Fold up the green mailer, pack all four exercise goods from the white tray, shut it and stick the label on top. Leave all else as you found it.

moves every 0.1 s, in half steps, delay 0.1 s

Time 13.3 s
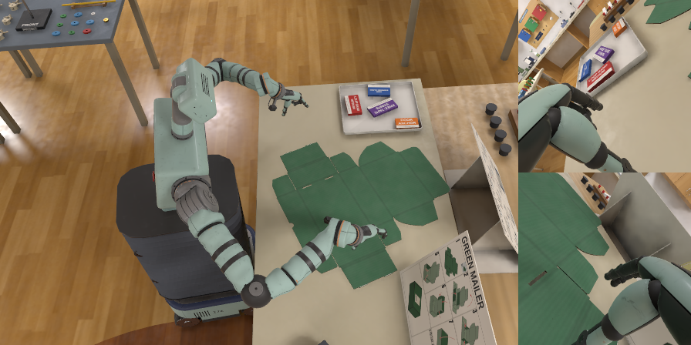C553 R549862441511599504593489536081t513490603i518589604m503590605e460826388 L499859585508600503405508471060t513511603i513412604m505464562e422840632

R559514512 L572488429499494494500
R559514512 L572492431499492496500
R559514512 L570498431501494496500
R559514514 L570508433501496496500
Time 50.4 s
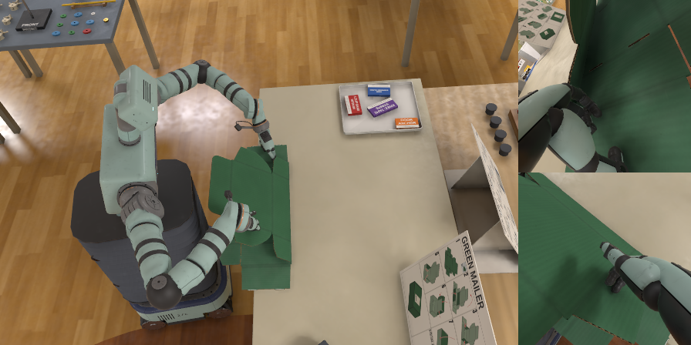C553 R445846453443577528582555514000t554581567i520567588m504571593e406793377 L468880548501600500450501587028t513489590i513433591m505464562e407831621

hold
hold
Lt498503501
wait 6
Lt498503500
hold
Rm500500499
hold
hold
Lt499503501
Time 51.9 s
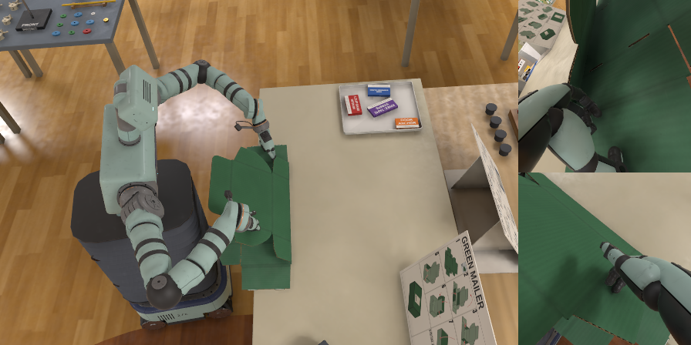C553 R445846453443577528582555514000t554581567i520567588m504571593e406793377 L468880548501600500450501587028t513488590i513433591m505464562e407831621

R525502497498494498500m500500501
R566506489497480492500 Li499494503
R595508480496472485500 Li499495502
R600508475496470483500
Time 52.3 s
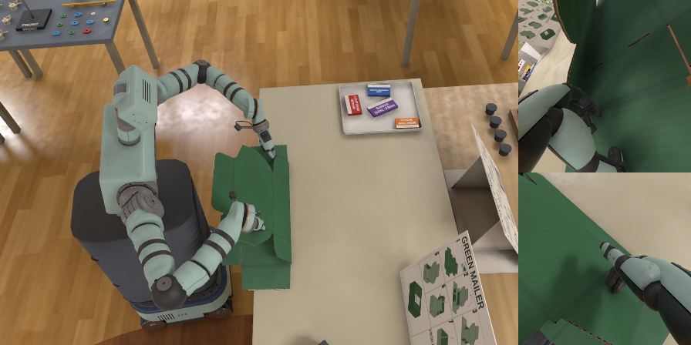C553 R451847451444579523583553520000t554581567i520567588m504571593e410798378 L468880548501600500450501587028t513488591i513433591m505464562e407831621

R596504464500470486500 Lt499503500
R589500449504472488500
R583498436506474487500
R578498430506474487500
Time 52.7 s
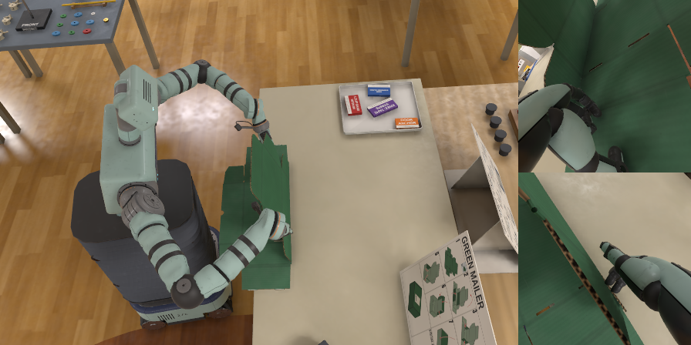C553 R473848442448585512581544538000t554581567i520567588m504571593e419807383 L468880548501600500450500587028t513488590i513433591m505464562e407831621

R558496427506476483500
R530496423505476476500
R502496428502476472500
R482496439502476470500
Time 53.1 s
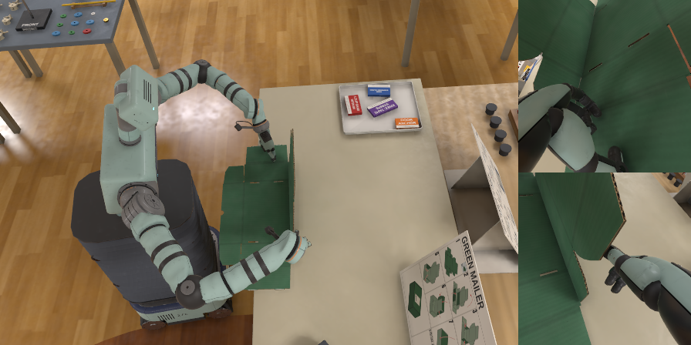C553 R485848425458590508577531556000t554581567i520567588m504571593e419810383 L468880548501600500450500587028t513488590i513433591m505464562e407831621

R461496461502474472500
R439494486501474474500
R427492504501474478500e417452473 Li499494503e497514496
R425494514501474480500e422486478 Le497512496
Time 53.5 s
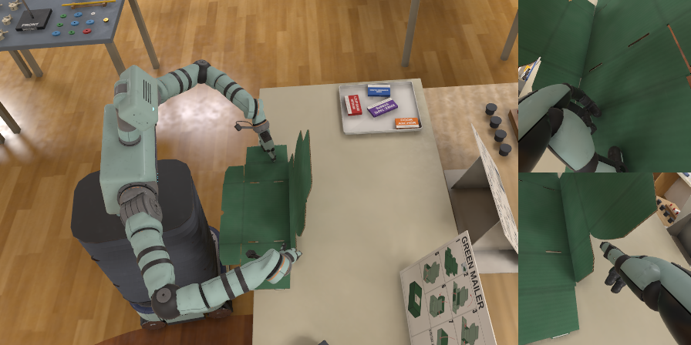C553 R477848415478598503570513571000t554581567i520567588m504571593e403804375 L468880548501600500450500587028t513488590i513433591m505464562e407831621

R436494512500478484500 Lt500504501
R465496503499488492500
hold
hold
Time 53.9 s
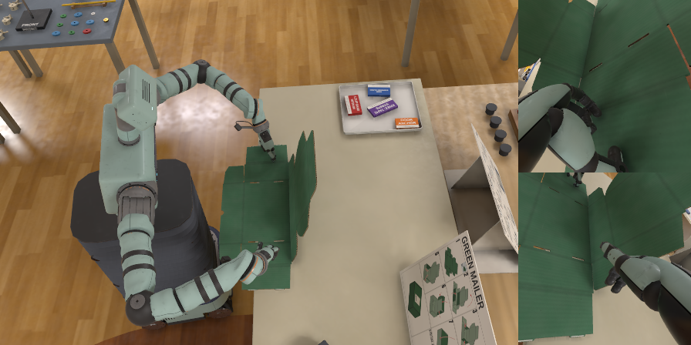C553 R465847417491600500559505580000t554581567i520567588m504571593e390805371 L468880548501600500450500587028t513488591i513432591m505464562e407831621

Li499495503
hold
hold
R499498504
hold
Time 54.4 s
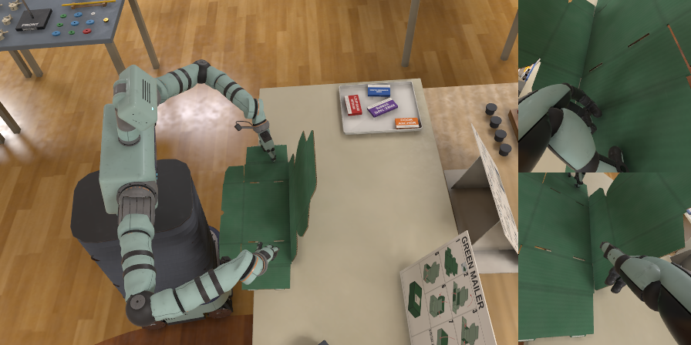C553 R465847417490600500559505581000t554581567i520567588m504571593e390805372 L468880548501600500450500587028t513488591i513433591m505464562e407830621

R501498504
hold
Lt500504500
hold
Rt503496502i499501503
Rt510477514i499507511m500503503
Rt503451530i498515516m500510508
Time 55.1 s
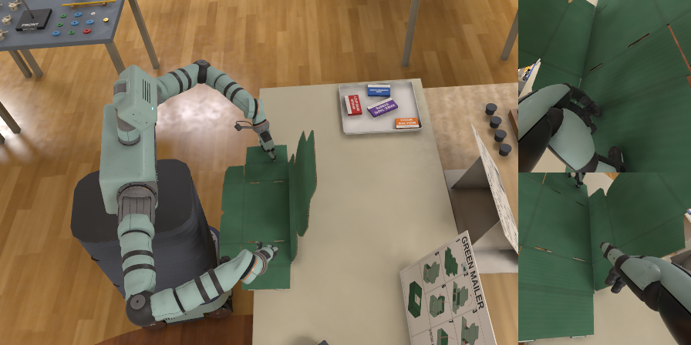C553 R465847417490600500559505581000t554580568i520568589m504571593e390805372 L468880548501600500450500587028t513489591i513433591m505464562e407831621

Rt478429535i499519512m499515510 Li499494503
Rt452427524i499511506m499515508
hold
Rt473472499i500502500
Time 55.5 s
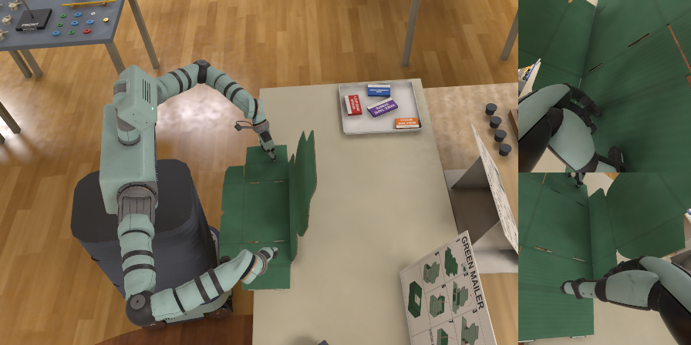C553 R465847417490600500559505581057t544517604i518587604m503585603e390805372 L468880548501600500450501587028t513489591i513433591m505464562e407831621

Rm500501501
Rt495496499
L497524504
R500488502e498494500 L498514502e495504493
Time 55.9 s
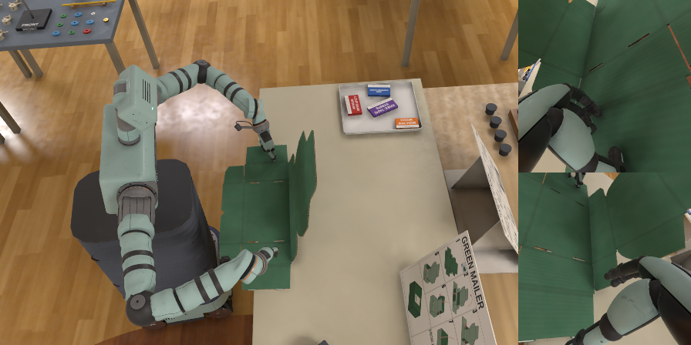C553 R465847417490600500559505581081t516490603i518589604m503590605e390805372 L468880548501600500450501587028t513489591i513433591m505464562e407831621

R500470502500500498500e496478499 L498496502t501504500e491486491
R497452504e496458499 L498472502500500500500e489464489
R492444501e498448502 L496450499t501500500i500496501e491450489
R492446499e500446502 L494444499t500497500i501503498e493448489
